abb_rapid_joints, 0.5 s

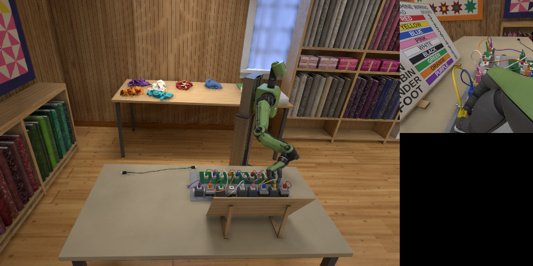R joints 30 63 54 -84 121, 385 -809 920, 31 -52 -80, -79 -60 8, 1, tips 17 35 124, 16 57 125, 6 45 63, -10 43 55. Torso joints 602. Base. Camera 549 -1963 1801, -44 76 -47, 85 53 6
MoveAbsJ [29.9,62.7,54.2,-83.8,120.5], vmax, fine, tool0;
g_MoveTo 1.0;
Set_thumb [17.1,34.8,123.7];
Set_index [16.0,56.7,125.4];
Set_middle [6.3,44.9,62.6];
Set_ring [-10.2,43.4,55.5];
Set_torso [602.5];
Set_base [0.0,0.0,0.0];

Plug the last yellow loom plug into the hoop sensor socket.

MoveAbsJ [31.3,62.2,52.7,-84.3,121.0], vmax, fine, tool0;
g_MoveTo 0.1;
Set_thumb [17.3,33.8,123.7];
Set_index [15.9,55.7,125.4];
Set_middle [6.3,44.4,63.4];
Set_base [0.2,0.0,0.0];
